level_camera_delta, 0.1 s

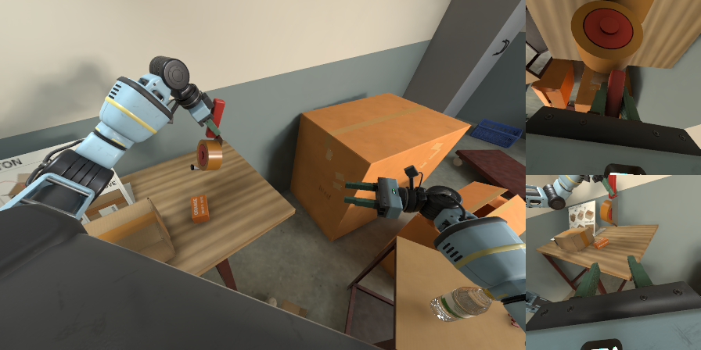R 255 424 368, -92 18 34, 34 0 94, 50. L -161 329 565, 31 90 29, -50 -10 86, 22. Base. Camera 611, 0 69 72, 100 0 0

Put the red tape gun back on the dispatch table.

R500500500 L499521508502512514490 B500500500
